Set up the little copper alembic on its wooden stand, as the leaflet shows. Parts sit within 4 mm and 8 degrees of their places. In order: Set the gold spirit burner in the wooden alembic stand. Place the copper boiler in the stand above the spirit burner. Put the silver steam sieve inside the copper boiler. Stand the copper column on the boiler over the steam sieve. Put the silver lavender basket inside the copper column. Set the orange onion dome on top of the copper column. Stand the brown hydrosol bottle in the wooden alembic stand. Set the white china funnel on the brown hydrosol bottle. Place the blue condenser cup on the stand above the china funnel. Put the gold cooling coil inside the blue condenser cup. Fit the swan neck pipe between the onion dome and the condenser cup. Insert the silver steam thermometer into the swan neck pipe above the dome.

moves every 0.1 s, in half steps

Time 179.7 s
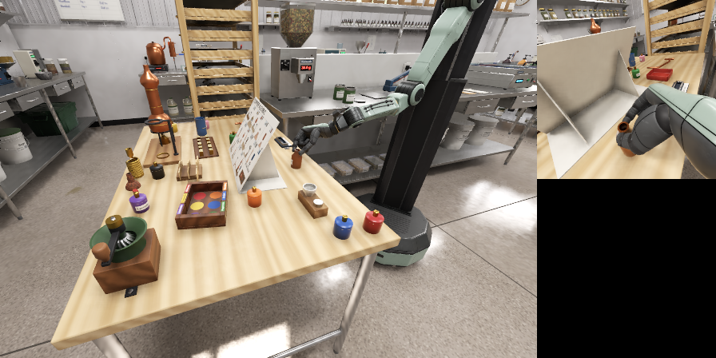C532 R532603478443568454437500577008t519537648i522575650m508553579r487549570e660551524

R503474500m500500497
R508460500
R525448500m500501498r500502499
R548442498
R567438497500498500500
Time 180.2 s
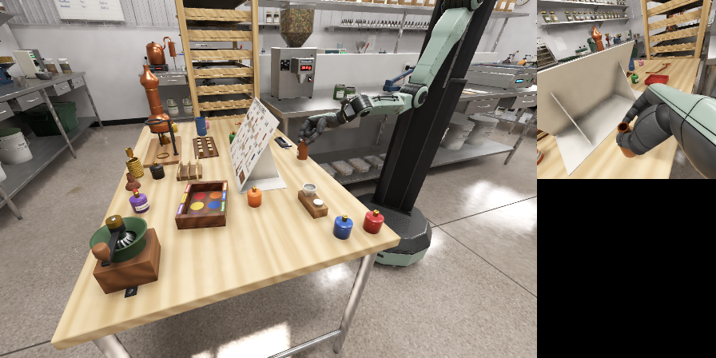C532 R540590478443568454437500577008t519537648i521575650m508554576r487552568e667554526

R576434498500496500500
R581432500500496500500
R581430500500496500500
R579430501500496500500
R581430500500494500500
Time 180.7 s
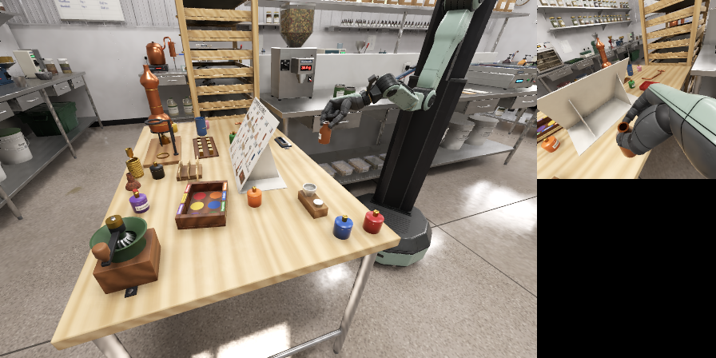C532 R562571478445568452434500575008t519537648i521575650m508554576r487552568e682559533

R582432501
R581432503499496499500
R581430503499494499500
R581430503500494500500
R573436504500494500500t502510498i501490497
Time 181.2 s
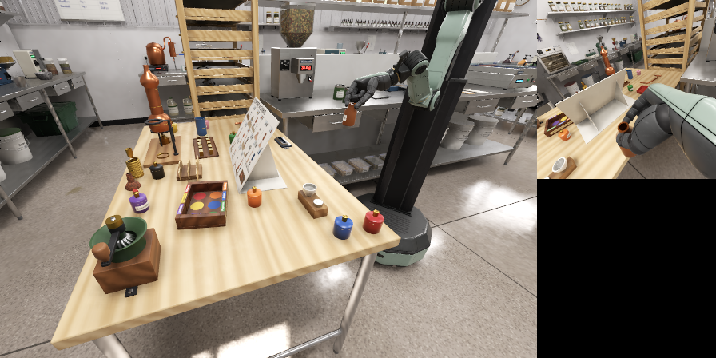C532 R585552479447568449431500572008t519537648i521575650m508554576r487552568e692561538

R562446504
R544462502
R525478500500498500500
R511490500
hold
